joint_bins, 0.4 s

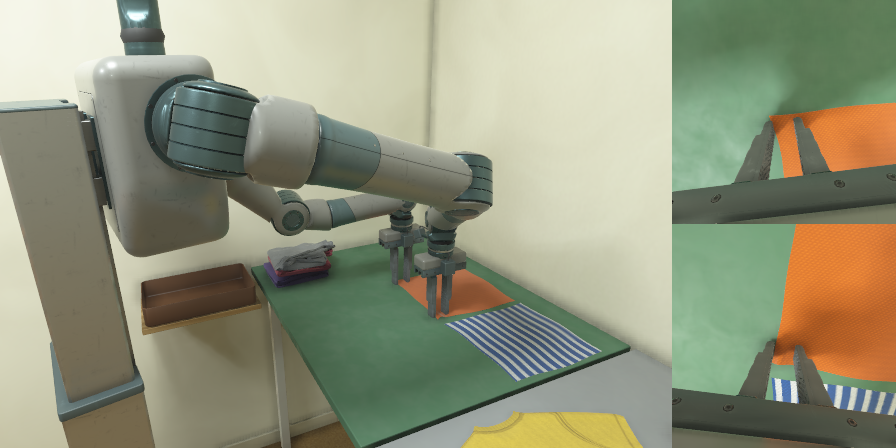R joints 74 11 -111 63 86 -61 -22, 675 -70 793, 1 0 -100, 98 -22 1, 29. L joints 44 -3 -15 52 8 -94 91, 722 133 793, 1 0 -100, 98 -22 1, 29. Torso joints 827. Base. Camera -123 -812 1414, 51 79 -33, 83 -55 -3

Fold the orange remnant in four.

129 129 128 131 128 127 130 58 128 128 128 131 128 125 128 58 128 128 128 128
